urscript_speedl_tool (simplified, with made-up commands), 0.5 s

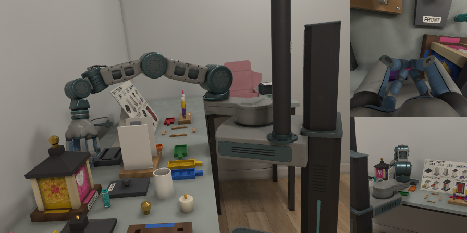R -352 360 849, -2 97 -23, -70 -18 -69, 6, tips 0 -12 155, 12 0 157, 0 13 157, -12 0 156. Base. Camera 431, -3 25 97, 99 11 0

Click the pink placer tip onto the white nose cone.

speedl(in_tool([0.013, -0.023, -0.227, 0.06, -0.06, 0.58]), a=5)
rq_move(255)
set_thumb([0.000, 0.011, -0.009])
set_index([-0.015, 0.000, -0.017])
set_middle([0.000, -0.014, -0.016])
set_ring([0.015, 0.000, -0.017])
set_base([0.000, 0.000, 0.000])
